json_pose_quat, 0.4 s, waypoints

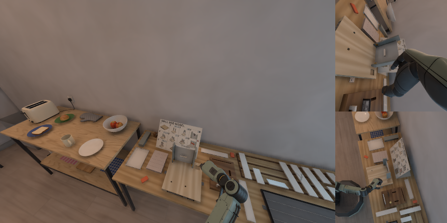R 604 20 205, 56 -1 -83, 27 95 17, 43, tips 20 13 149, 20 99 150, 8 53 90, -14 48 80. Base. Head 31 33. Camera 107 46 957, 72 43 -55, 51 -86 0
{"arm": {"position": [0.604, 0.020, 0.205], "rotation": [0.292, 0.155, 0.943, 0.044], "gripper": 0.043, "thumb": [0.020, 0.013, 0.149], "index": [0.020, 0.099, 0.150], "middle": [0.008, 0.053, 0.090], "ring": [-0.014, 0.048, 0.080]}, "base": [0.000, 0.000, 0.000], "head": [0.540, 0.578]}

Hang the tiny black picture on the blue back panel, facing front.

{"arm": {"position": [0.648, -0.052, 0.118], "rotation": [0.384, -0.060, 0.920, 0.047], "thumb": [0.020, 0.014, 0.149], "middle": [0.007, 0.053, 0.089], "ring": [-0.014, 0.049, 0.080]}, "head": [0.540, 0.580]}
